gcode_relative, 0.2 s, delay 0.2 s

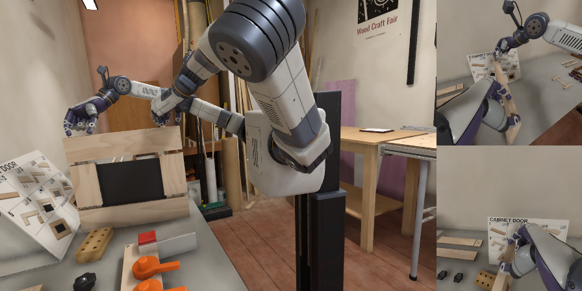R 682 -37 338, 0 61 -79, 100 -1 0, 27, tips 16 18 124, 15 77 125, 6 43 74, -10 40 66, -22 39 59. L 409 -28 340, 0 -62 -78, -100 0 0, 24, tips 18 -19 124, 16 -73 125, 7 -43 74, -10 -40 66, -21 -40 59. Base. Camera 359 720 386, -15 -97 -18, -98 16 -8

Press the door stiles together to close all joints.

T1 G91 G1 X-25.9 Y-1.9 Z2.2 A0.0 B0.0 C0.0 S31.4
T2 G91 G1 X0.0 Y0.0 Z0.0 A0.0 B0.0 C0.0 S26.9
T2 M100 (thumb) -1.2 -0.2 0.0
